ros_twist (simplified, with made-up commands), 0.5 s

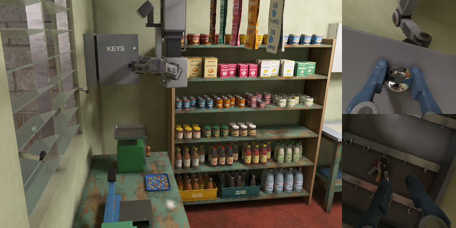R 471 -181 706, 93 15 34, -7 -83 56, 20. L 284 -4 694, -6 -100 0, 0 0 -100, 29. Base. Camera 537 2136 927, -23 -93 -27, -97 24 0

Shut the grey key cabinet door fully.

right_twist: {linear: {x: -0.003, y: -0.002, z: 0.002}, angular: {x: 0.00, y: 0.00, z: 0.00}}
right_gripper: {position: 0.020}
left_twist: {linear: {x: 0.000, y: 0.000, z: 0.000}, angular: {x: 0.00, y: 0.00, z: 0.00}}
left_gripper: {position: 0.000}
cmd_vel: {linear: {x: 0.000, y: 0.000}, angular: {z: 0.000}}
